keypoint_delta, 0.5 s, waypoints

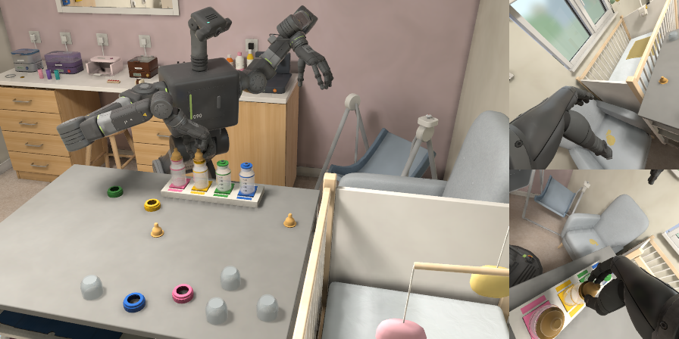R -203 690 1402, 0 100 0, 97 0 26, 23, tips 15 26 124, 24 65 125, 6 64 126, -10 42 56, -22 41 51. L 191 502 1555, 11 98 -14, -61 17 77, 96, tips 15 12 123, 21 -106 124, 4 -106 125, -13 -107 122, -28 -104 102. Base. Camera 848, -1 47 88, 100 2 0

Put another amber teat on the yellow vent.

R500507500504499501495499498t500500500i500500500m500500500r500500500l500500500 L500500500 B500500500
